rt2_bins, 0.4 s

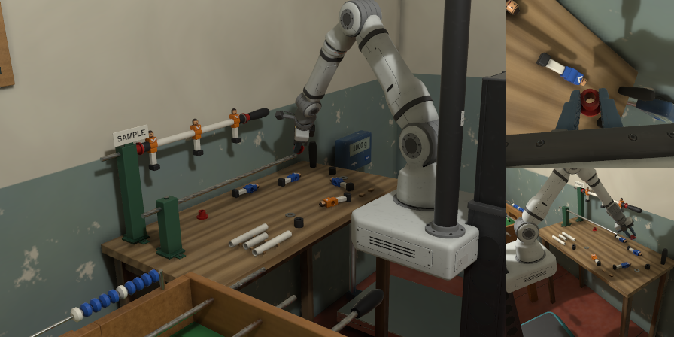R 668 -174 146, 52 -30 -80, 51 -65 57, 23. Base. Camera -644 1293 692, 69 -65 -30, -70 -71 -5

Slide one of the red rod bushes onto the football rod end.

0 109 138 132 80 144 150 216 128 128 128
